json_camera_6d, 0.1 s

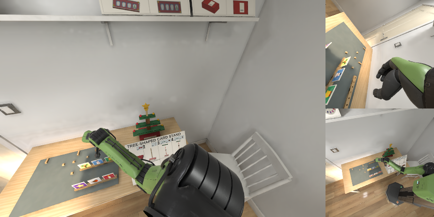R -414 195 677, -9 32 94, -99 -15 -4, 30, tips 15 25 124, 24 70 125, 6 69 125, -10 40 66. Base. Head -60 39. Camera 882, 0 -78 -63
{"arm": {"position": [-0.414, 0.195, 0.677], "rotation": [-0.126, 0.935, -0.332, -0.988, -0.148, -0.042], "gripper": 0.030, "thumb": [0.015, 0.025, 0.124], "index": [0.024, 0.070, 0.125], "middle": [0.006, 0.069, 0.125], "ring": [-0.010, 0.040, 0.066]}, "base": [0.000, 0.000, 0.000], "head": [-1.053, 0.677]}

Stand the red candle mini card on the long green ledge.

{"arm": {"position": [-0.412, 0.194, 0.678], "rotation": [-0.127, 0.935, -0.331, -0.988, -0.149, -0.041], "gripper": 0.030, "thumb": [0.015, 0.024, 0.124], "index": [0.024, 0.070, 0.125], "middle": [0.006, 0.069, 0.125], "ring": [-0.010, 0.040, 0.066]}, "base": [0.000, 0.000, 0.027], "head": [-1.051, 0.677]}
